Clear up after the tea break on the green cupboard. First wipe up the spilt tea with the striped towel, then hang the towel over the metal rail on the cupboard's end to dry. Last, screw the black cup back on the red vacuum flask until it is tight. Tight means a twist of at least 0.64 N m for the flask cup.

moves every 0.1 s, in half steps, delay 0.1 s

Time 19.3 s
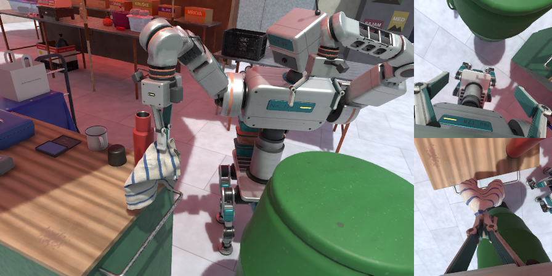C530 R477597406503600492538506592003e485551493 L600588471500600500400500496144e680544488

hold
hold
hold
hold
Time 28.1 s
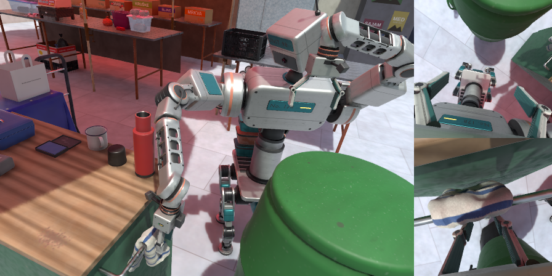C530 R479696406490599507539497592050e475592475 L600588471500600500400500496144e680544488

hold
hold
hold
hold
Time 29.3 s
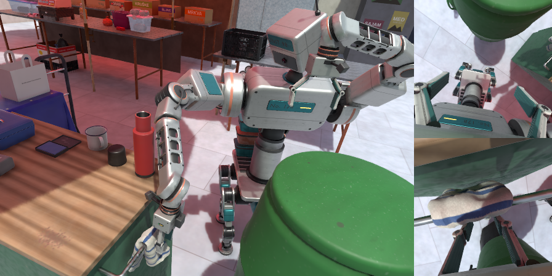C530 R479696406490599507539497592050e475592475 L600588471500600500400500496144e680544488

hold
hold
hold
R504496499
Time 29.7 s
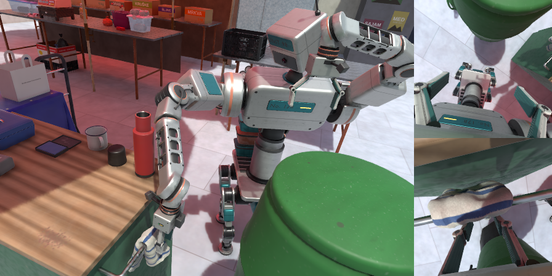C530 R479696406490599507539497592050e475592475 L600588471500600500400500496144e680544488

R513488495
R523480492e506494498
R530474488
R530474488
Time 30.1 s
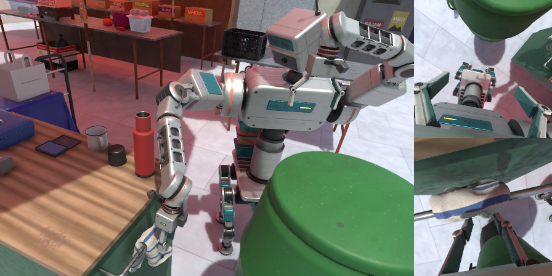C530 R482694405490599507539497592050e476591475 L600587471500600500400500496144e680544488

R526476489
R518482492
R511490496
hold
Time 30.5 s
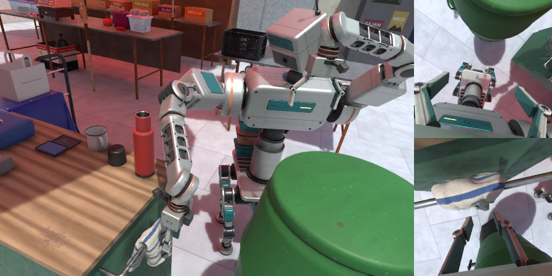C530 R486690403490599507538497592050e478590473 L600588471500600500400500496144e680544488

hold
hold
hold
hold
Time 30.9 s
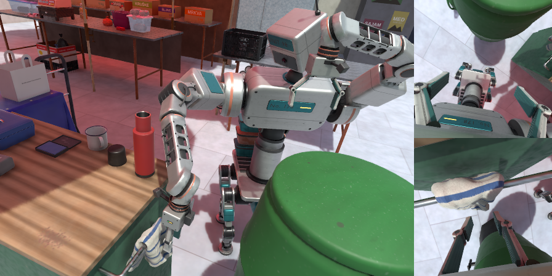C530 R486690403490599507538497592050e478589473 L600588471500600500400500496144e680544488

R500480500496496501540
R502454499494490500540
R498418501490482501540
R491398505487472500533
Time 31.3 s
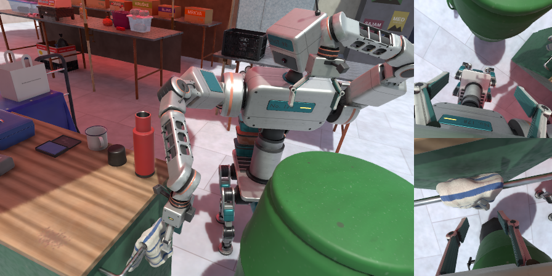C530 R486685403490599505535499594084e477587475 L600588471500600500400500496144e680544488

R465396516492454501500
R436406528499438503500e447460569
R411422537505426502500e448472571
R398432541508420504500e449480568
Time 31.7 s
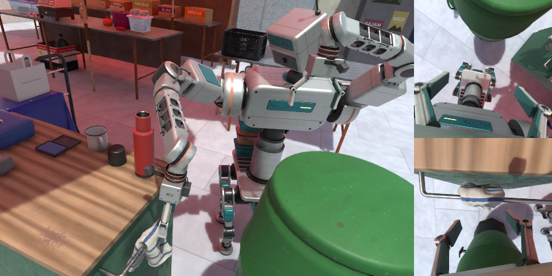C530 R479667406489599497507504600103e471577485 L600588471500600500400500496144e680544488

R392438543510418503500e453486567
R390440544510418505500e458490563
R390442542510416505500e466488560
R390442544510416505500e471488557
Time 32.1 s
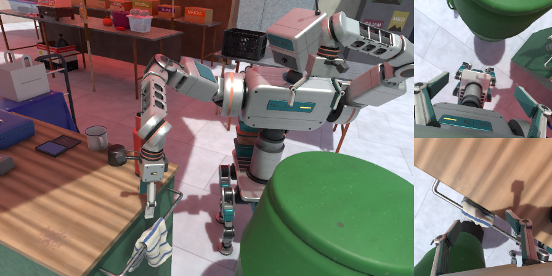C530 R460656413489599496458499591103e462574497 L600588471500600500400500496144e680544488

R394442543510416505500
R399444543510416503500
R405450543510416503500
R416454544507416502500
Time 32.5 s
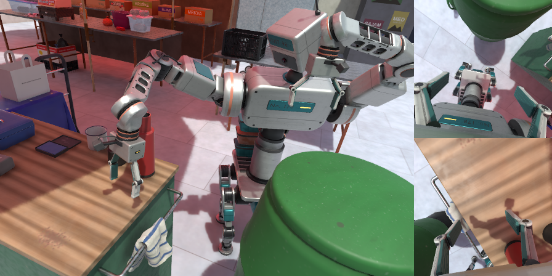C530 R442646421489599495419494559103e456573507 L600587472500600500400500496144e680544488

R426460544507416502500
R436464543506416500500
R447470542506416498500
R455476541505416496500e485508530
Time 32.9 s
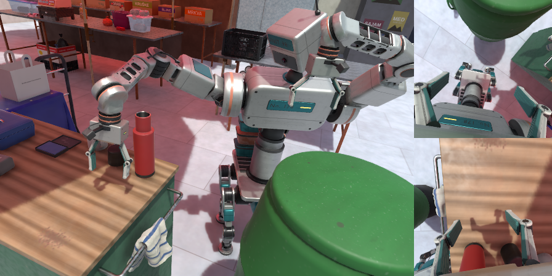C530 R429639429492600494401493511103e453572514 L600587472500600500400500496144e680544488

R462480543503416497500e484510533
R464482544501416496500e484510533
R466482543499416496500e486508532
R467482541499418496500e490506527
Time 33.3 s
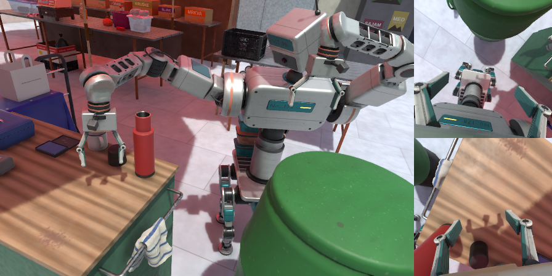C530 R422635436499600492408496461103e450574520 L600588471500600500400500496144e680544488

R467482541497416497500e491506522
R467482541497416497500
R468482543494416496500
R471482546492418496500
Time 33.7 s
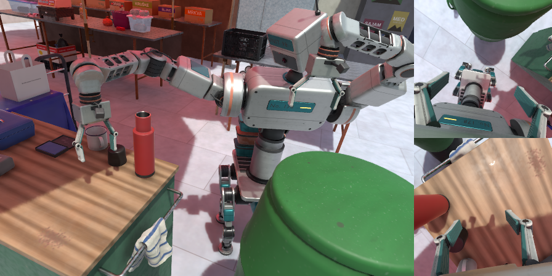C530 R416632444505599491438496421103e448575525 L600588471500600500400500496144e680544488

R478486552494418500500
R487490561495416504500
R502496573499418509500e495488565
R515500586502422512500e504468581
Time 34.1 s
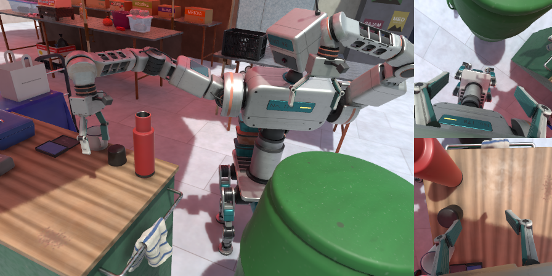C530 R413630453510599490484492402103e447576531 L600588471500600500400500496144e680544488

R528504600505424515500e514456597
R538510612508424518500
R539532601510434516500
R532556580510450511500
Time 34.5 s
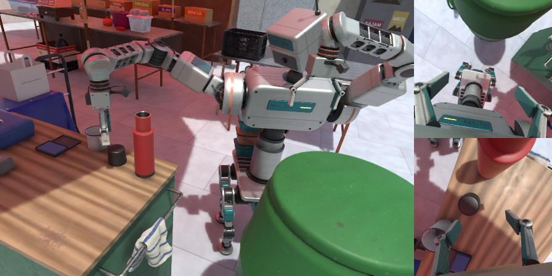C530 R418631470503600496531495405103e448570548 L600588471500600500400500496144e680544488

R519568549508470506500
R508564523505486502500
R502542506
hold
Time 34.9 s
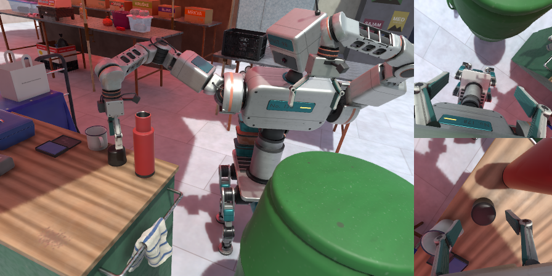C530 R421642478500600499548500412103e449570558 L600588471500600500400500496144e680544488

hold
hold
R500500500
R500502500
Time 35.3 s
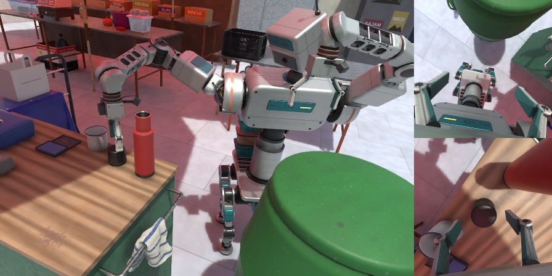C530 R421643479500600500548500412103e449571558 L600588471500600500400500496144e680544488

R499516498
R496536495
R496560495
R497574497e484536495
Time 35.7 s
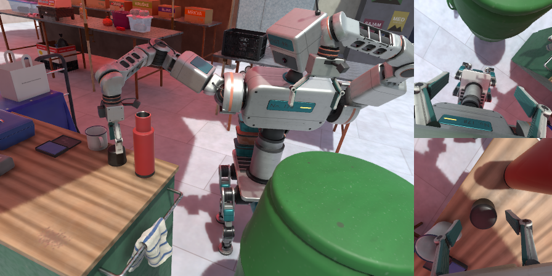C530 R420647478500600500548500412103e448572558 L600588472500600500400500496144e680544488

R499572498
R502562499
R503540501
R501520502
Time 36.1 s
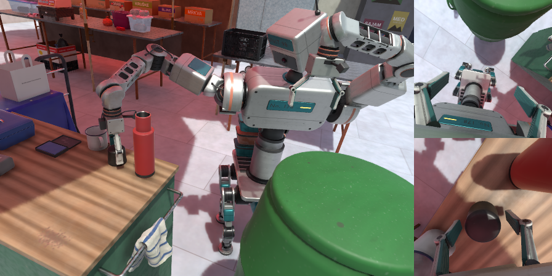C530 R420659478500600500548500412103e446578557 L600587472500600500400500496144e680544488

hold
hold
hold
R500500500502500499460
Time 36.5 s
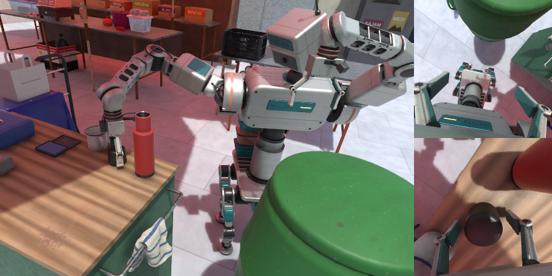C530 R420660478500600500547500412103e445578557 L600587471500600500400500496144e680544488

R500500500502500499460
R500500500500500500460
R499500498500500500460
R500500500500500500490
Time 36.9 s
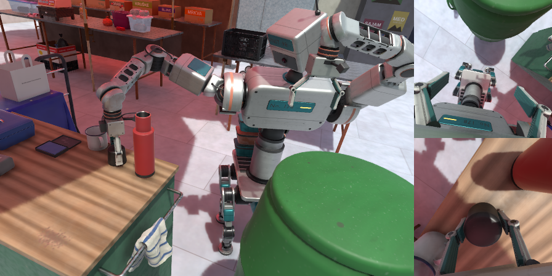C530 R420660478500600500547500412071e445579557 L600588471500600500400500496144e680544488

R500500500500500500490
R500500500500500500490
hold
hold
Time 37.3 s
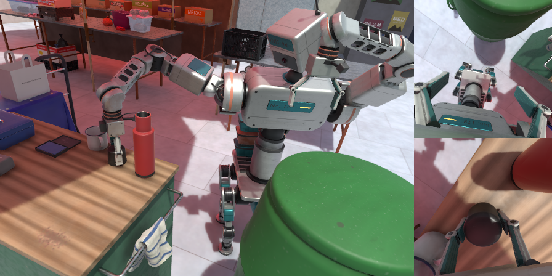C530 R420660478500600500547500412070e445579557 L600588471500600500400500496144e680544488

hold
hold
R500496500 L501494502
R500480500498500501500e506464500 L500480506498500501500e499478515
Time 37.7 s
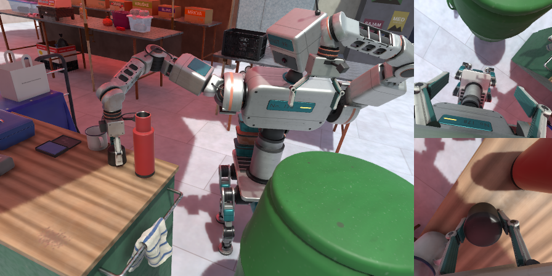C530 R420660478500600500547500412070e445579557 L600588471500600500400500496144e680544488

R500458500496500501500e511432501 L499458509496500499500e498456530
R499438503e513412500 L499440511e493438542
R501434504e509414497 L501434508e490438539
R500442500e506424494 L499442496e492444532
